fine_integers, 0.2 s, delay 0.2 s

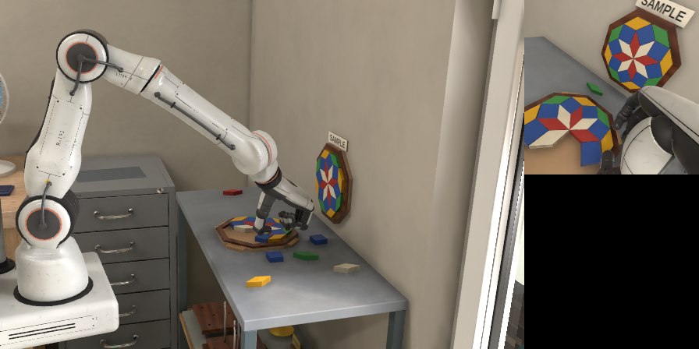R 611 -12 36, -5 23 -97, 99 16 -1, 25, tips 23 34 155, 24 99 156, 9 62 105, -14 57 94, -30 56 84. Base. Camera -21 -1311 618, 39 87 -28, 92 -40 3
61100,-1202,3632,-19120,-22408,-2089,2467,2329,3432,15468,2356,9860,15623,904,6197,10537,-1388,5699,9393,-3019,5562,8421,0,0,0

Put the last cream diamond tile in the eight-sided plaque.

63917,-6835,3626,-22407,-19738,-2351,2466,2331,3470,15400,2331,9863,15614,904,6199,10551,-1391,5701,9391,-2980,5565,8439,-2,-11,0
